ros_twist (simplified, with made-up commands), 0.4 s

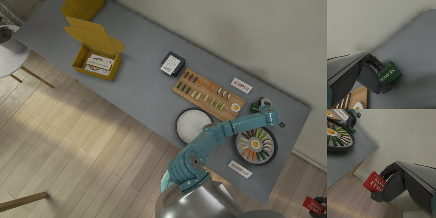R 466 -235 148, 5 2 -100, 93 37 5, 46, tips 16 14 124, 21 74 125, 4 75 125. L 631 244 27, 0 0 -100, -81 -59 0, 51, tips 15 -13 125, 21 -79 126, 4 -79 125. Base. Camera 42 295 1066, 11 25 -96, 84 -55 -5

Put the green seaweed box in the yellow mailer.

right_twist: {linear: {x: 0.000, y: 0.000, z: 0.000}, angular: {x: 0.00, y: 0.00, z: 0.00}}
right_gripper: {position: 0.031}
right_thumb: {thumb_x: 0.000, thumb_y: 0.000, thumb_z: 0.000}
right_index: {index_x: 0.000, index_y: 0.000, index_z: 0.000}
right_middle: {middle_x: 0.000, middle_y: 0.000, middle_z: 0.000}
left_twist: {linear: {x: -0.018, y: -0.001, z: 0.192}, angular: {x: 0.00, y: 0.00, z: -0.04}}
left_gripper: {position: 0.036}
left_thumb: {thumb_x: 0.000, thumb_y: 0.000, thumb_z: 0.000}
left_index: {index_x: 0.000, index_y: 0.000, index_z: 0.000}
left_middle: {middle_x: 0.000, middle_y: 0.000, middle_z: 0.000}
cmd_vel: {linear: {x: 0.000, y: 0.000}, angular: {z: 0.000}}
